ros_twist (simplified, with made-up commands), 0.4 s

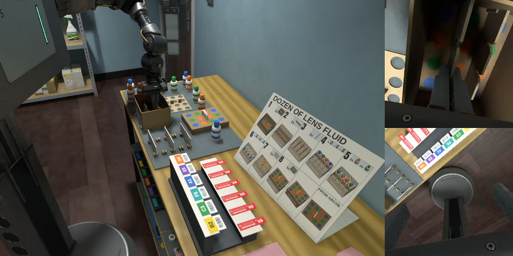R 521 -82 562, 0 0 -100, 0 -100 0, 110. L 332 455 84, 0 0 -100, -89 -45 0, 2. Base. Camera 599 -632 730, -7 81 -58, 100 9 1

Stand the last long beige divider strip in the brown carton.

right_twist: {linear: {x: 0.000, y: 0.000, z: 0.000}, angular: {x: 0.00, y: 0.00, z: 0.00}}
right_gripper: {position: 0.110}
left_twist: {linear: {x: -0.001, y: 0.001, z: -0.055}, angular: {x: 0.00, y: 0.00, z: 0.00}}
left_gripper: {position: 0.000}
cmd_vel: {linear: {x: 0.000, y: 0.000}, angular: {z: 0.000}}
